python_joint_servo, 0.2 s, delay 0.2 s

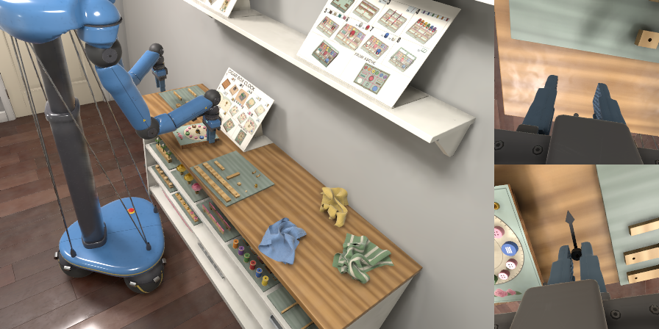R joints -19 14 93 0 -108 6, 496 -75 889, 0 0 -100, 21 -98 0, 13. L joints 45 1 113 1 -110 -31, 336 472 904, 6 4 -100, 25 -97 -3, 44. Torso joints 730. Base. Camera 117 -1449 1862, 31 73 -61, 94 -32 10
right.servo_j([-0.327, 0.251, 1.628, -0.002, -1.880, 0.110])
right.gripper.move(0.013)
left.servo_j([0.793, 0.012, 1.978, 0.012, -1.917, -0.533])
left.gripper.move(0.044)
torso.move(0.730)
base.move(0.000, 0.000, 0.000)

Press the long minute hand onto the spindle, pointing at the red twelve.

right.servo_j([-0.535, 0.316, 1.531, 0.002, -1.847, 0.363])
right.gripper.move(0.000)
left.servo_j([0.794, 0.012, 1.978, 0.013, -1.917, -0.533])
